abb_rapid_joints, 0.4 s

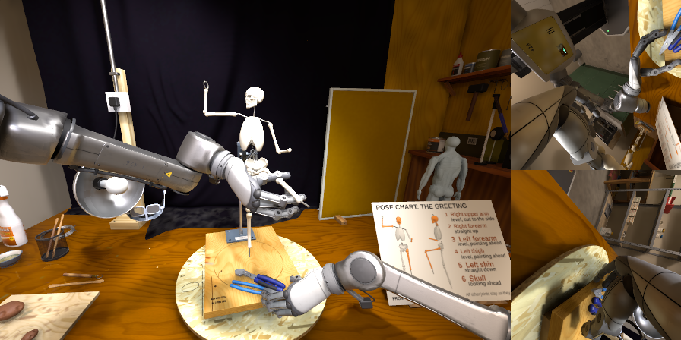R joints 48 57 -49 103 -77 43 63, 599 -76 74, 74 43 -52, -60 77 -21, 78, tips 11 4 133, 24 97 136, -2 99 135, -14 96 132. L joints 124 51 -124 95 28 62 -38, 563 -77 373, 20 -97 -13, 88 12 47, 52, tips 9 5 133, 25 -83 136, 5 -43 122, -13 -81 137. Torso joints 554. Base. Head 0 15. Camera 137 0 543, 97 0 -25, 0 -100 0
T_ROB_R: MoveAbsJ [48.2,56.5,-49.1,103.2,-76.9,43.0,63.2], vmax, fine, tool0;
T_ROB_R: g_MoveTo 78.4;
T_ROB_R: Set_thumb [10.9,3.6,133.4];
T_ROB_R: Set_index [24.4,97.1,135.6];
T_ROB_R: Set_middle [-1.7,99.3,135.3];
T_ROB_R: Set_ring [-13.6,96.2,132.1];
T_ROB_L: MoveAbsJ [124.4,50.6,-124.4,95.1,28.0,61.7,-38.2], vmax, fine, tool0;
T_ROB_L: g_MoveTo 52.3;
T_ROB_L: Set_thumb [9.5,5.3,133.5];
T_ROB_L: Set_index [24.7,-83.3,135.6];
T_ROB_L: Set_middle [5.5,-43.0,122.0];
T_ROB_L: Set_ring [-13.4,-80.7,137.3];
Set_torso [553.7];
Set_base [0.0,0.0,0.0];
Set_head [-0.1,15.0];

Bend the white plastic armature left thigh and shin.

T_ROB_R: MoveAbsJ [50.0,56.4,-51.6,103.0,-80.3,44.4,65.0], vmax, fine, tool0;
T_ROB_R: g_MoveTo 83.6;
T_ROB_R: Set_thumb [10.9,3.7,133.4];
T_ROB_R: Set_index [23.9,91.6,135.7];
T_ROB_R: Set_middle [24.4,115.2,133.3];
T_ROB_R: Set_ring [-11.4,99.2,131.7];
T_ROB_L: MoveAbsJ [124.1,50.7,-123.4,94.3,27.5,62.2,-36.8], vmax, fine, tool0;
T_ROB_L: g_MoveTo 32.3;
T_ROB_L: Set_thumb [15.1,-27.0,136.0];
T_ROB_L: Set_index [24.7,-83.0,134.8];
T_ROB_L: Set_middle [5.3,-48.6,124.8];
T_ROB_L: Set_ring [-15.7,-65.8,135.8];
Set_torso [551.8];
Set_base [-0.1,0.0,0.0];
